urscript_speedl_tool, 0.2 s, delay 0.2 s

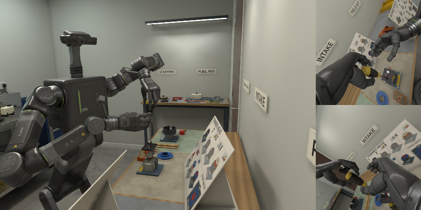R -79 238 951, 42 5 91, 91 0 -42, 61, tips 15 9 125, 21 84 125, 4 85 125, -12 85 121, -27 87 109. L -50 214 1022, 0 100 0, -52 0 86, 39, tips 15 -20 124, 24 -73 126, 6 -74 126, -10 -40 66, -22 -39 59. Base. Camera 1420, -1 20 98, 100 3 0

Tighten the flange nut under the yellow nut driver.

speedl(in_tool([0.000, 0.000, 0.000, 0.00, 0.00, 0.00]), a=5) # right
rq_move(94) # right
set_thumb([0.000, 0.000, 0.000]) # right
set_index([0.000, 0.000, 0.000]) # right
set_middle([0.000, 0.000, 0.000]) # right
set_ring([0.000, 0.000, 0.000]) # right
set_little([0.000, 0.000, 0.000]) # right
speedl(in_tool([0.000, 0.000, 0.000, 0.00, 0.00, 0.00]), a=5) # left
rq_move(220) # left
set_thumb([0.003, 0.009, -0.002]) # left
set_index([0.000, 0.009, 0.000]) # left
set_middle([0.000, 0.011, -0.004]) # left
set_ring([0.000, 0.000, 0.000]) # left
set_little([0.000, 0.000, 0.000]) # left
set_base([0.000, 0.000, 0.00])
